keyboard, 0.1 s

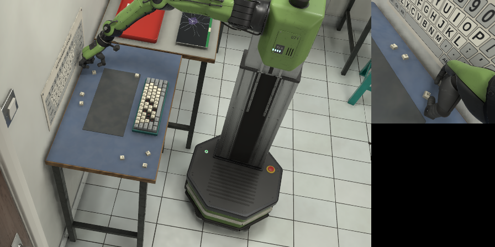R -259 1485 1432, 5 100 1, -96 5 -27, 21, tips 17 22 106, 17 72 108, 7 44 74, -10 40 66. Base. Camera 1517, 8 79 61, 99 -10 0

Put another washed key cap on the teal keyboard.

> f5 s1
